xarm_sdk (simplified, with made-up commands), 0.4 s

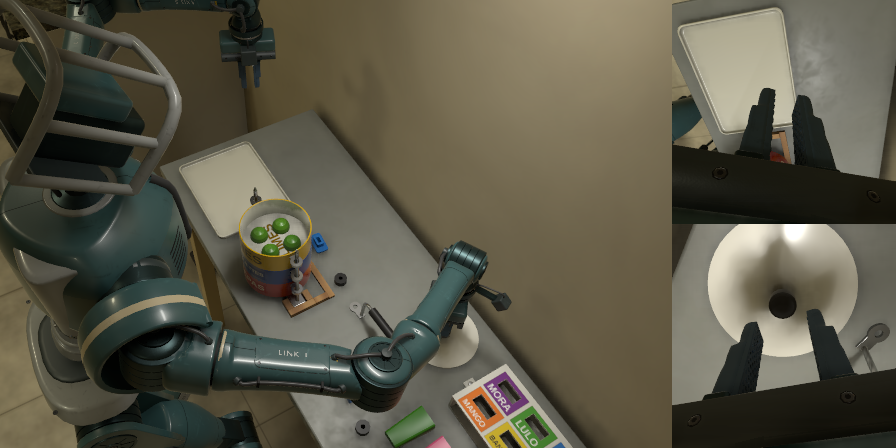R 578 -229 66, 0 0 -100, -59 -80 0, 38. L 420 380 248, 0 0 -100, 95 -31 0, 16. Base. Camera 63 -684 1214, 29 53 -80, 90 -44 4
right.set_servo_cartesian([578.0, -229.4, 66.2, -179.8, 0.0, -36.5])
right.set_gripper_position(292)
left.set_servo_cartesian([419.7, 380.5, 247.5, -179.8, 0.0, 72.2])
left.set_gripper_position(126)
base.move(0.0, 0.0, 0.0)

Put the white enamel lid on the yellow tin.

right.set_servo_cartesian([583.0, -233.1, 37.0, -179.8, 0.0, -36.5])
left.set_servo_cartesian([419.7, 380.1, 247.5, -179.8, 0.0, 72.2])
